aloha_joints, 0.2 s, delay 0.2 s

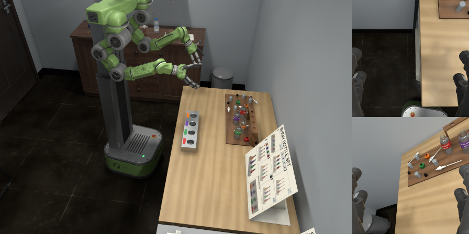R joints 0 -52 77 91 46 -60 114, 553 -95 268, 85 40 -35, 15 -81 -56, 126, tips 18 -74 147, 18 74 147, -18 74 147, -18 -74 147. L joints 0 -49 84 89 28 -106 131, 498 218 204, 58 9 -81, 15 -99 0, 126, tips 18 74 147, 18 -74 147, -18 -74 147, -18 74 147. Torso joints 762. Base. Camera 861 -1643 1254, -21 73 -65, 96 29 2
[-0.008, -0.863, 1.464, 1.551, 0.495, -1.858, 2.291, 1.00, 0.018, 0.074, 0.147, 0.018, -0.074, 0.147, -0.018, -0.074, 0.147, -0.018, 0.074, 0.147, -0.008, -0.916, 1.337, 1.595, 0.806, -1.054, 1.994, 1.00, 0.018, -0.074, 0.147, 0.018, 0.074, 0.147, -0.018, 0.074, 0.147, -0.018, -0.074, 0.147, 0.762, 0.000, 0.000, 0.000]

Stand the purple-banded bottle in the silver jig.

[-0.008, -0.863, 1.465, 1.551, 0.495, -1.858, 2.291, 1.00, 0.018, 0.074, 0.147, 0.018, -0.074, 0.147, -0.018, -0.074, 0.147, -0.018, 0.074, 0.147, -0.010, -0.950, 1.478, 1.520, 0.648, -1.391, 2.124, 1.00, 0.018, -0.074, 0.147, 0.018, 0.074, 0.147, -0.018, 0.074, 0.147, -0.018, -0.074, 0.147, 0.762, 0.000, 0.000, 0.000]
